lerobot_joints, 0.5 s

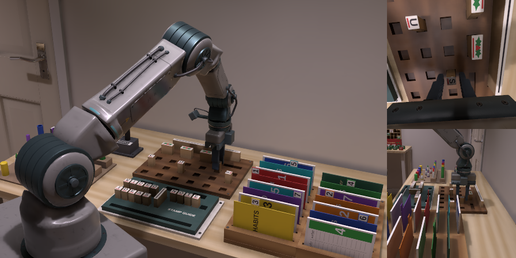R joints -1 59 22 77 -25 49 -83, 660 151 843, 0 0 -100, 92 39 0, 31. Torso joints 559. Base. Camera -271 -719 1532, 63 66 -41, 73 -69 1
{"j1.pos": -1.2, "j2.pos": 59.5, "j3.pos": 21.8, "j4.pos": 76.7, "j5.pos": -25.2, "j6.pos": 48.5, "j7.pos": -82.9, "grip.pos": 28, "t1.pos": 559.2, "forward.pos": 0.0, "left.pos": 0.0, "turn_left.pos": 0.0}

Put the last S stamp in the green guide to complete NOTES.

{"j1.pos": -1.4, "j2.pos": 60.1, "j3.pos": 21.6, "j4.pos": 76.7, "j5.pos": -25.4, "j6.pos": 47.9, "j7.pos": -82.8, "grip.pos": 9, "t1.pos": 559.2, "forward.pos": -0.1, "left.pos": 0.0, "turn_left.pos": 0.0}
